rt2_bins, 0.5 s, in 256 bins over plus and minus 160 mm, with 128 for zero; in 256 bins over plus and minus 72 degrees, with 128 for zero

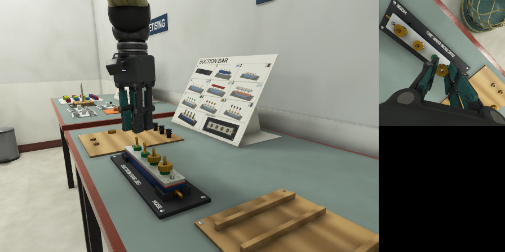R 652 -156 894, -1 0 -100, -32 95 0, 24. Camera 422 -679 1019, 57 79 -24, 81 -59 -2

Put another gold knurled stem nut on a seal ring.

0 129 109 118 128 128 135 254
